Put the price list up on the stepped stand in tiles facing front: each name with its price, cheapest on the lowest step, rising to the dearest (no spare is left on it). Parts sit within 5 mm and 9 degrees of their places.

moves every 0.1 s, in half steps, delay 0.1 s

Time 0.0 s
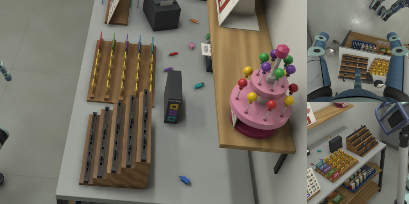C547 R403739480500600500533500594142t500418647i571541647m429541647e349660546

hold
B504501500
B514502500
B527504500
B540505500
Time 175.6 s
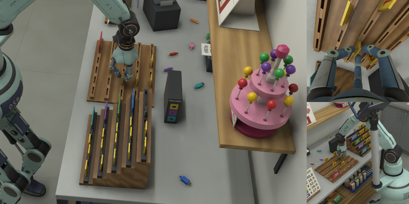C547 R507810568500600500600500496015t500485647i514509646m487507647e451683555

Rt500505500i496497500m505497500
Rt500505500i496497500m505497500
Rt500500499i496497500m501499499
Rt500499499i495497500
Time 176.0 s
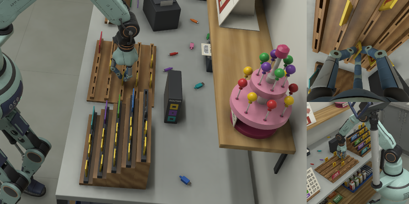C547 R507811568500600500600500496007t500489647i511507647m491506648e451683555

R500498500i495497499
R500494500i495497500
R500480500t500511495i488493492m513492492
R501462498t500522488i478486482m525485482
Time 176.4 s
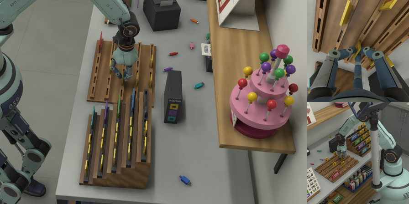C547 R507810568500600500600500496005t500487647i506504647m491505646e450682555

R501436489t500529481i470482470m532481471
R502418479t500527482i471482472
R502416458i470482471
R503422439
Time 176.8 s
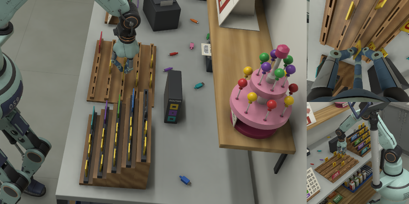C547 R507795564500600500600500496000t500490646i505504646m495504645e441675551

R497430424
R490440415
R485452411
R484458407
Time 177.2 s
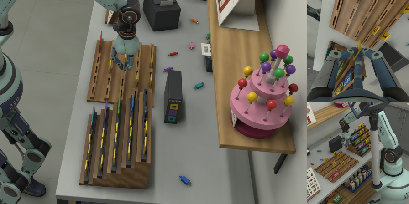C547 R506781548500600501600500496000t500490646i505504646m495504645e433670545

R489460403
R498462405
R511462407
R523460408
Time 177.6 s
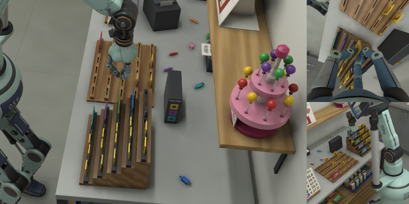C547 R505772527500600501600500496000t500490646i505504646m495504645e429668539

R537462412499498502500
R547464418
R554464422498500501500
R557466423
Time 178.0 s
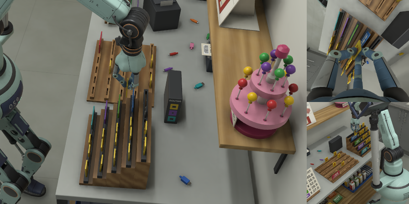C547 R513763508499600501600501497000t500490646i505504646m495504645e437674532

R556474421
R551486419
R538518431
R521544450
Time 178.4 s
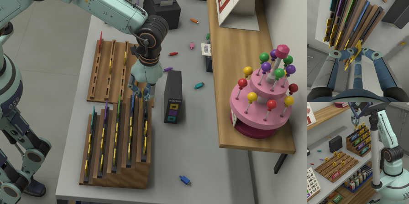C547 R525759491499600501600501496000t500490646i505504646m495504645e447685523

R509546474
R504532491
R500518500
R500510500
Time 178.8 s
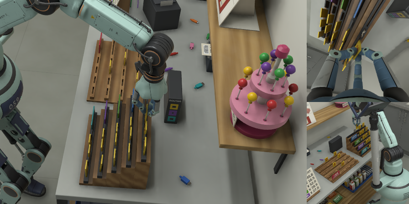C547 R527768486499600500600501496000t500490646i505504646m495504645e450688521

R500506500
hold
hold
hold
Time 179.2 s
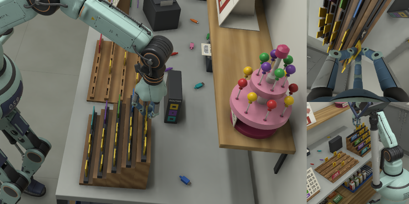C547 R527769486499600500600501496000t500490646i505504646m495504645e450688521

hold
R501504502
R501510502502500499500
R500514500
R500516500
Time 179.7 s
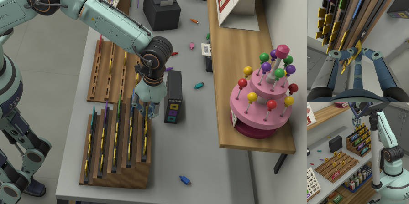C547 R527770486500600501600500496000t500490646i505504646m495504645e450689521

R500518500
R500518500
R500516500
R500512500
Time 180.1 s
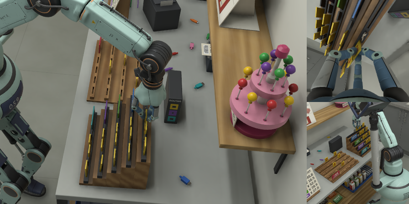C547 R527774486500600501600500496000t500490646i505504646m495504645e451689521

R500506500
hold
hold
hold
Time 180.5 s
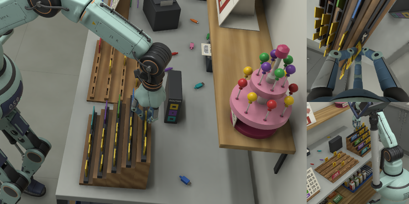C547 R527775486500600501600501496000t500490646i505504646m495504645e451690520

hold
hold
Rt500523485i473483475m527483476
R500498500t500511494i486492490m514492491
Rt500499500i501500500m499500500
